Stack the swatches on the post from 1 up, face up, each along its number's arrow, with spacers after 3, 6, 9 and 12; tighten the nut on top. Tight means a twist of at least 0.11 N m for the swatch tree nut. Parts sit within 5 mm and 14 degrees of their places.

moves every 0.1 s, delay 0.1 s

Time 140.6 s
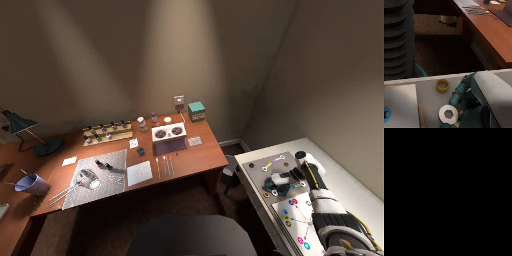C546 R606681306488591460405501530014t517526605i517567607m506544568r490540560l479539555e597610259

Rr500502499
Rt500501500i500498500r500501501l500500501
Rm500500501
R499495499t500501500
R499490499t500502500
R499483499i500498500
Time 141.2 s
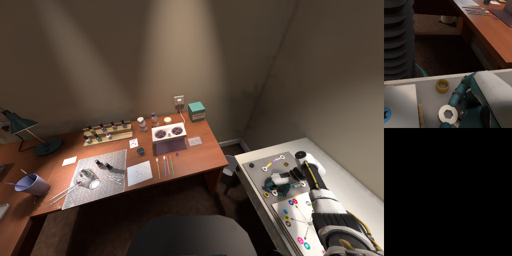C546 R606681306488591460405500530013t517527606i517567607m506544567r490541560l479540554e597610259

R498478500500501500500
R495474504499506499500
R491472509498512498500
R486471515498518497500
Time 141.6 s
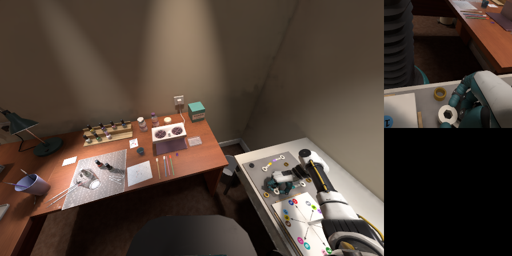C546 R606674307487591460405501532013t517527606i517566607m506544567r490541560l479540554e601608254

R480471519498520497500t500502499i500498499
R475473522498521498500t500503499
R473474523498521498500i500497499
R472476524499522498500t500503499m500500499r500500499
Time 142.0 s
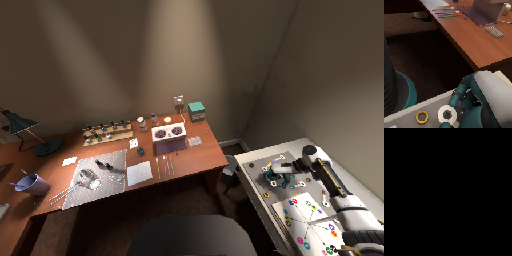C546 R600665312482590461414506551013t517528606i517566607m506544567r490541560l479540554e607603247

R471477524499522498500t500502499
R470478523500521498500m501500500
R470477523500521498500r499500501
R470477522501522498500m500500501
